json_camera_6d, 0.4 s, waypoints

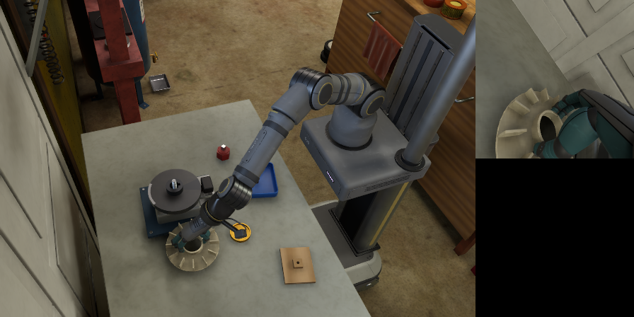R -116 222 1083, -9 56 82, -93 26 -28, 49, tips 13 9 105, 18 70 105, 3 71 105. Base. Camera 1011, 4 -65 -76
{"arm": {"position": [-0.116, 0.222, 1.083], "rotation": [0.368, 0.785, -0.499, -0.925, 0.258, -0.277], "gripper": 0.049, "thumb": [0.013, 0.009, 0.105], "index": [0.018, 0.070, 0.105], "middle": [0.003, 0.071, 0.105]}, "base": [0.000, 0.000, 0.000]}

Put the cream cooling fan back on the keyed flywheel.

{"arm": {"position": [-0.109, 0.212, 1.053], "rotation": [0.368, 0.784, -0.500, -0.926, 0.258, -0.276], "gripper": 0.034, "thumb": [0.014, 0.025, 0.103], "index": [0.017, 0.059, 0.105], "middle": [0.004, 0.064, 0.104]}, "base": [0.000, 0.000, 0.000]}
